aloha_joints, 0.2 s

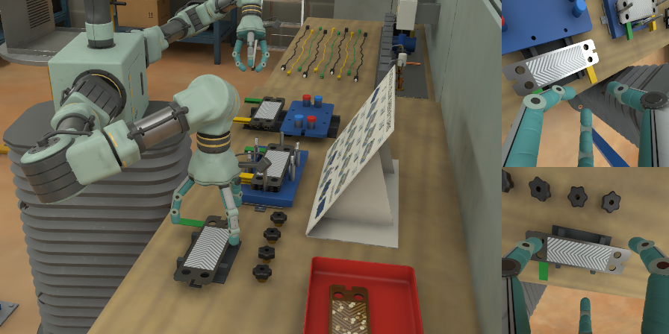R joints 139 85 -119 113 -129 135 -81, 338 -475 106, 0 0 -100, -50 -87 0, 132, tips 0 -74 146, 64 37 147, -65 37 147. L joints 91 71 -62 111 -93 114 -79, 385 284 169, 0 -53 -85, 0 -85 53, 45, tips 0 43 146, 22 -12 147, -21 -10 146. Torso joints 247. Base. Camera 419 -1399 692, -2 89 -46, 100 2 1
[1.596, 1.241, -1.090, 1.938, -1.630, 1.994, -1.372, 0.32, 0.000, 0.043, 0.146, 0.022, -0.012, 0.147, -0.021, -0.010, 0.146, 2.423, 1.479, -2.073, 1.978, -2.248, 2.360, -1.419, 0.93, 0.000, -0.074, 0.146, 0.064, 0.037, 0.147, -0.065, 0.037, 0.147, 0.247, 0.000, 0.000, 0.000]

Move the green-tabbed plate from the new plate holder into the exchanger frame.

[1.598, 1.237, -1.089, 1.941, -1.631, 1.994, -1.366, 0.31, 0.000, 0.043, 0.146, 0.021, -0.012, 0.147, -0.020, -0.010, 0.146, 2.424, 1.482, -2.075, 1.974, -2.251, 2.361, -1.424, 0.94, 0.000, -0.074, 0.146, 0.065, 0.037, 0.146, -0.065, 0.037, 0.146, 0.247, 0.014, 0.050, -0.095]
